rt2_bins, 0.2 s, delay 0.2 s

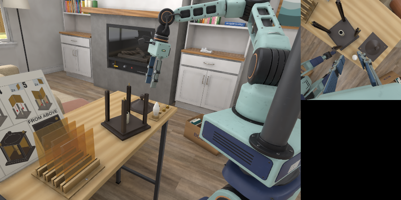R 477 110 1012, 5 14 -99, 99 -15 3, 50. Base. Camera -228 571 1277, 77 -51 -39, -52 -85 8

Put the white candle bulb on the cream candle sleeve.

0 130 115 107 119 131 155 162 128 128 128
